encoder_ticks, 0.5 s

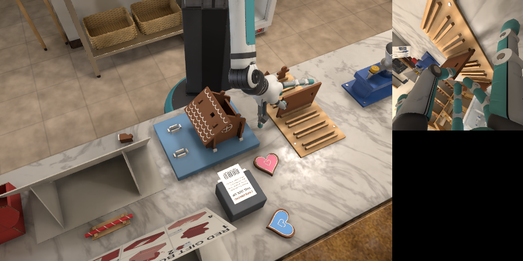R joints -6 61 79 44 65 133, 606 219 129, -29 61 -74, -91 -42 0, 23, tips 0 -20 146, 109 -35 133, 12 16 147, -12 16 146, -113 -37 129. Torso joints 858. Base. Camera 1266 -59 927, -55 -1 -83, 0 100 -2
1979,2745,2941,2554,2786,3556,23,0,-20,146,109,-35,133,12,16,147,-12,16,146,-113,-37,129,858,0,0,2048

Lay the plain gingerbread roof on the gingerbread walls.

1961,2767,2942,2572,2761,3546,19,0,-17,146,112,-36,130,10,13,147,-10,14,146,-113,-37,129,858,0,0,2048
